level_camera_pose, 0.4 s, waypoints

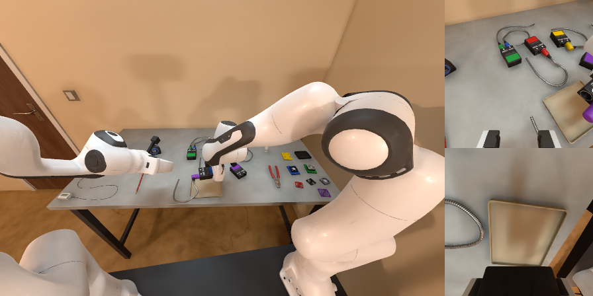R -47 566 537, -26 96 -6, 21 0 -98, 60. L -286 477 521, 30 64 71, 93 -1 -38, 38. Camera 1528, 0 61 79, 100 0 0
R488642384474596494521500402060 L429619380530564571593499462038

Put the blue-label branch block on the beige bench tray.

R490643382473596498507500400050 L423619382529565570593499462038
